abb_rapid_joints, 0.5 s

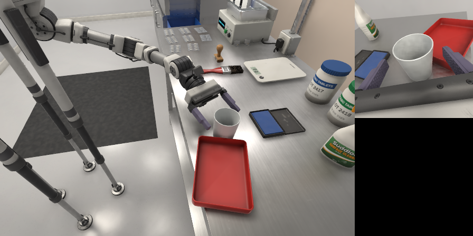R joints 39 66 72 79 120 29 -2, 302 -778 65, -33 -89 -30, -94 35 1, 110. Torso joints 633. Camera -103 -910 481, 56 42 -71, 57 -82 -3
MoveAbsJ [39.1,65.7,71.6,79.1,119.5,29.4,-2.1], vmax, fine, tool0;
g_MoveTo 109.7;
Set_torso [633.0];

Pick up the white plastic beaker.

MoveAbsJ [44.1,66.6,71.6,71.3,116.3,26.0,1.7], vmax, fine, tool0;
g_MoveTo 79.7;
